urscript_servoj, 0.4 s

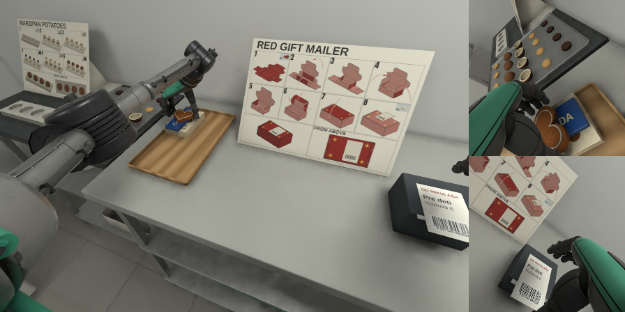R joints 64 78 -49 142 53 -78 62, 428 -217 1042, 15 0 -99, 99 0 15, 96, tips 15 -12 123, 21 106 124, 4 106 125, -13 107 122, -28 103 103. L joints 81 31 -65 40 31 -94 94, 645 444 933, 0 1 -100, -1 -100 -1, 81, tips 14 5 124, 21 -91 125, 4 -92 125, -13 -86 122, -28 -87 109. Torso joints 266. Base. Head 22 38. Camera 124 32 1324, 66 29 -69, 37 -93 -4
servoj([1.1115, 1.3664, -0.8590, 2.4825, 0.9328, -1.3681, 1.0864]) # right
rq_move(0) # right
set_thumb([0.015, -0.012, 0.123]) # right
set_index([0.021, 0.106, 0.124]) # right
set_middle([0.004, 0.106, 0.125]) # right
set_ring([-0.013, 0.107, 0.122]) # right
set_little([-0.028, 0.103, 0.103]) # right
servoj([1.4191, 0.5341, -1.1356, 0.6961, 0.5485, -1.6485, 1.6404]) # left
rq_move(39) # left
set_thumb([0.014, 0.005, 0.124]) # left
set_index([0.021, -0.091, 0.125]) # left
set_middle([0.004, -0.092, 0.125]) # left
set_ring([-0.013, -0.086, 0.122]) # left
set_little([-0.028, -0.087, 0.109]) # left
set_torso([0.266])
set_base([0.000, 0.000, 0.0000])
set_head([0.3828, 0.6646])

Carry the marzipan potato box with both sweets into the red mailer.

set_index([0.021, 0.105, 0.124]) # right
set_little([-0.028, 0.104, 0.102]) # right
servoj([1.3856, 0.6107, -1.1252, 0.8607, 0.5430, -1.6914, 1.7097]) # left
rq_move(0) # left
set_thumb([0.015, 0.012, 0.123]) # left
set_index([0.021, -0.106, 0.124]) # left
set_middle([0.004, -0.107, 0.125]) # left
set_ring([-0.013, -0.107, 0.121]) # left
set_little([-0.028, -0.104, 0.102]) # left
set_base([0.000, 0.000, -0.0001])
set_head([0.3817, 0.6646])
